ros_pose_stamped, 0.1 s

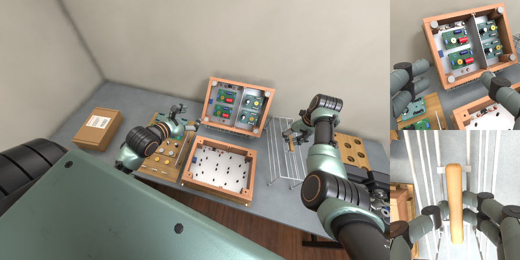R 646 -203 967, 0 0 -100, 28 -96 0, 9, tips 0 -13 144, 12 14 146, -12 14 146. L 472 220 1121, 90 -20 -38, -25 -96 -10, 59, tips 0 39 146, 12 -37 147, -12 -37 147. Base. Camera 118 32 1608, 50 24 -83, 43 -90 0
right_pose: {position: {x: 0.6462, y: -0.2031, z: 0.9674}, orientation: {x: -0.990, y: -0.139, z: -0.001, w: 0.000}}
right_gripper: {position: 0.0091}
right_thumb: {thumb_x: 0.0000, thumb_y: -0.0126, thumb_z: 0.1441}
right_index: {index_x: 0.0115, index_y: 0.0136, index_z: 0.1457}
right_middle: {middle_x: -0.0115, middle_y: 0.0135, middle_z: 0.1456}
left_pose: {position: {x: 0.4718, y: 0.2198, z: 1.1206}, orientation: {x: 0.819, y: -0.133, z: 0.557, w: 0.029}}
left_gripper: {position: 0.0592}
left_thumb: {thumb_x: 0.0000, thumb_y: 0.0388, thumb_z: 0.1455}
left_index: {index_x: 0.0115, index_y: -0.0375, index_z: 0.1469}
left_middle: {middle_x: -0.0115, middle_y: -0.0375, middle_z: 0.1469}
base: {forward: 0.0000, left: 0.0000, turn_left: 0.000}

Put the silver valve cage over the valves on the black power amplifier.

right_pose: {position: {x: 0.6470, y: -0.2040, z: 0.9733}, orientation: {x: -0.990, y: -0.139, z: -0.002, w: 0.001}}
right_gripper: {position: 0.0000}
right_thumb: {thumb_x: 0.0000, thumb_y: 0.0228, thumb_z: 0.1196}
right_index: {index_x: 0.0115, index_y: -0.0172, index_z: 0.1299}
right_middle: {middle_x: -0.0115, middle_y: -0.0173, middle_z: 0.1298}
left_pose: {position: {x: 0.4716, y: 0.2199, z: 1.1206}, orientation: {x: 0.819, y: -0.133, z: 0.557, w: 0.029}}
left_gripper: {position: 0.0595}
left_thumb: {thumb_x: 0.0000, thumb_y: 0.0388, thumb_z: 0.1462}
left_index: {index_x: 0.0115, index_y: -0.0378, index_z: 0.1469}
left_middle: {middle_x: -0.0115, middle_y: -0.0378, middle_z: 0.1469}
base: {forward: 0.0000, left: -0.0001, turn_left: 0.000}
